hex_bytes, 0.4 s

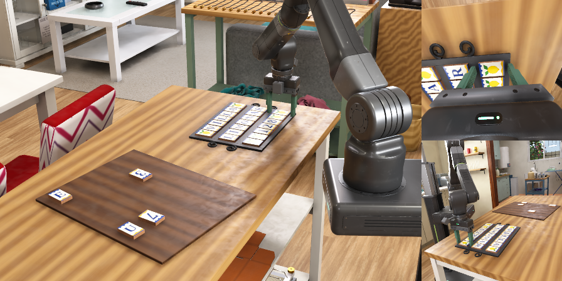R 215 815 1916, 0 100 1, 90 0 -44, 72. Camera 834, -1 43 90, 100 2 0

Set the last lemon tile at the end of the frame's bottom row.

7F18136E5800800800597
